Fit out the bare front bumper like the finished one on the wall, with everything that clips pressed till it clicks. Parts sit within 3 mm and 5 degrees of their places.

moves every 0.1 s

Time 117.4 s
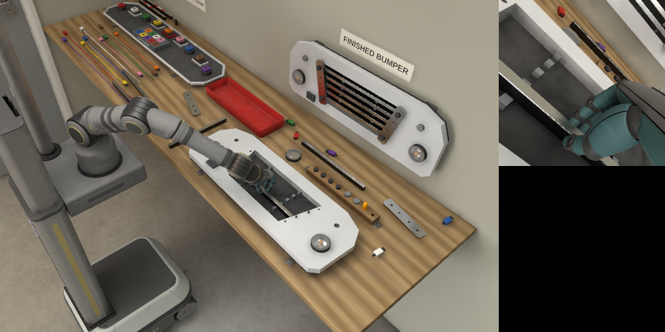C545 R510779502498600502581500558007t513528605i520547606m505548605e422698498

R500500500
hold
Rt502511497i499492497m500497499
Rt501504499i500497499m500499499
R500499500t500499500i500501500m500501500
Rt500499500i499501500
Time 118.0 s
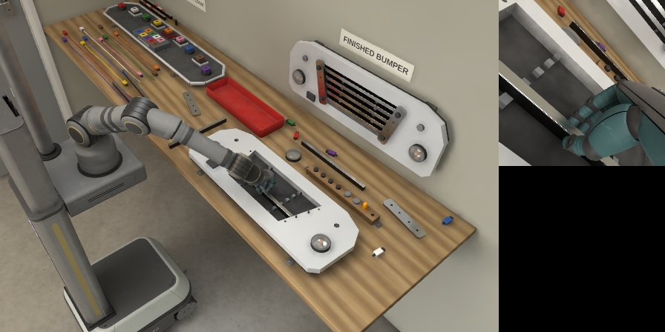C545 R510779502498600502581500558009t513527605i520547606m506549605e422698498

Rt500498500i499502500m500502500
R500499501t500498500i499502500m500503500
R500497501t500496500i500504500m500504500
R500488501t500497500i500504500
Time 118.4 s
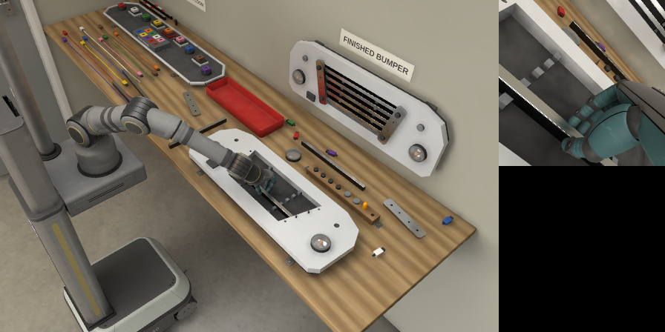C545 R510779502498600502581500558014t513524605i519550606m506552605e422698498

R499477503t500501500m500501500
R494468516t500498500i500506500m500504500
R488467534i500505499
R482475555t500498499
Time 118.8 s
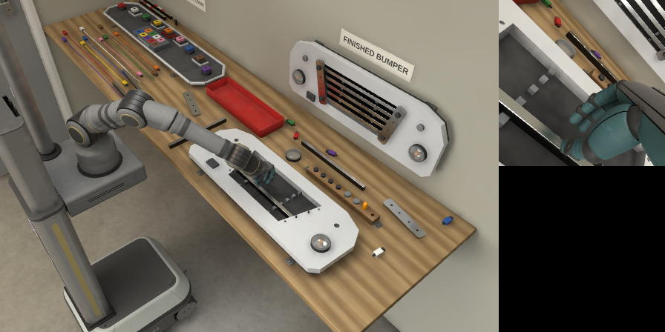C545 R508771506499600502581500558021t513522605i520556606m506555605e419692501

R477486570
R473495579499500500500
R470499581
R467500582
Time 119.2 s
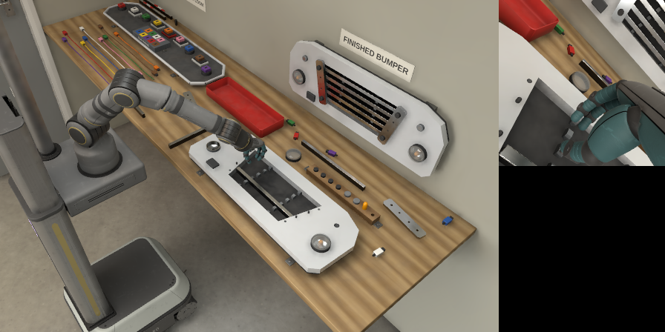C545 R501767530499600502581500558023t513521604i520557605m506557606e414682510

R465500581
R463500579
R461500578500501500500
R458500577
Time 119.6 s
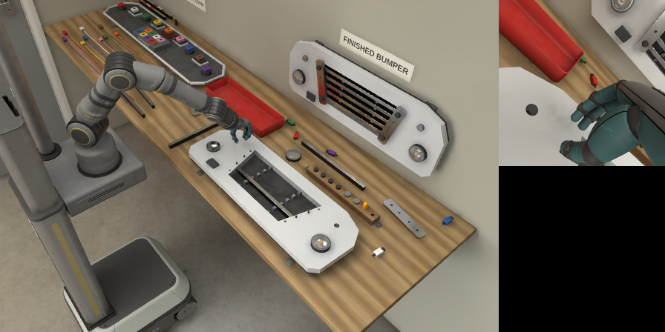C545 R489767556499600501582500558023t513521604i520557605m506557606e408675521

R455500575
R452499574
R450499571500500500500
R448499569
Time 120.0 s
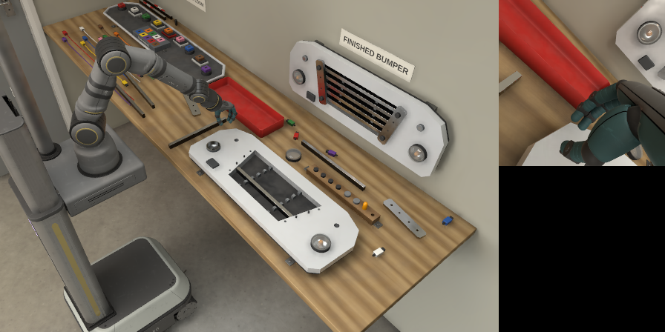C545 R474767580499600501582500557023t513521604i520557605m506557606e401671534

R447499567
R444499565500500500500
R440499564e457501540
R437499562e452503537
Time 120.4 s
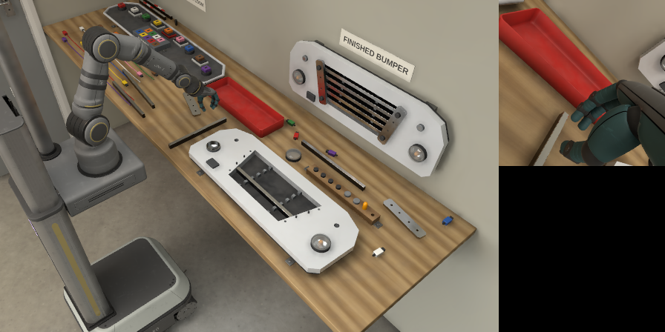C545 R456768602499600501582500557023t513521604i520557605m506557606e389670548

R434499560500501500500e449506534
R432499557
R430499555
R428499552500500499500
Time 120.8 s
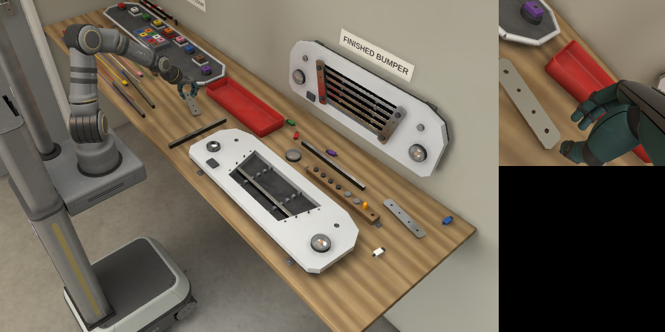C545 R435768621499600501583501556023t513521604i520557605m506557606e372673559

R426499549
R424499546
R423499543500500500500
R422500540
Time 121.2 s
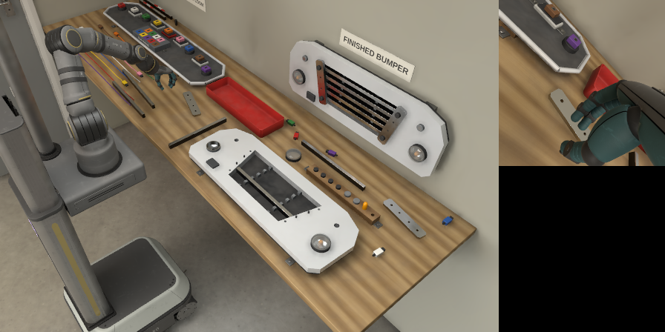C545 R411767636500600500583500556023t513521604i520557605m506557606e355678563

R421500538
R419500535500500500500
R419500532
R423500529500501500500
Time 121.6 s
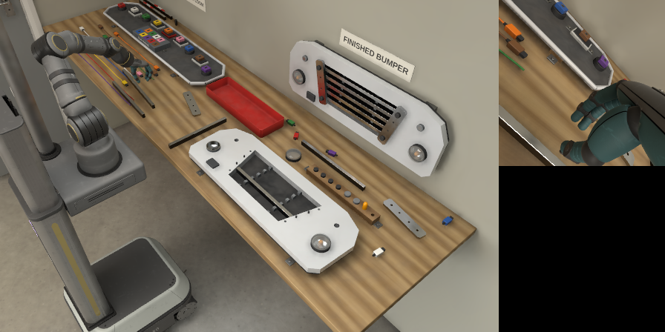C545 R384767649500600500583500556023t513521604i520557605m506557606e342686565

R429500526
R443500521
R457500515
R475500509
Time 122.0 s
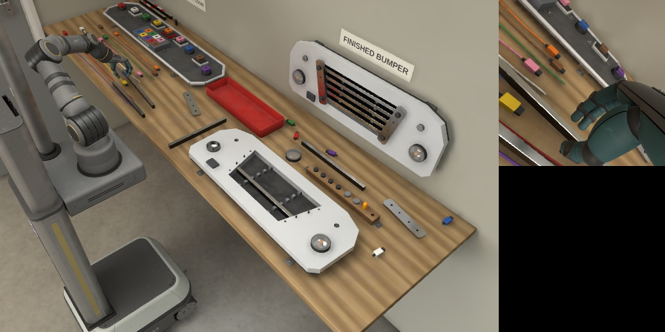C545 R364767657501600500584499555023t513521604i520557605m506557606e335693566

hold
hold
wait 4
R502499499
R502498499
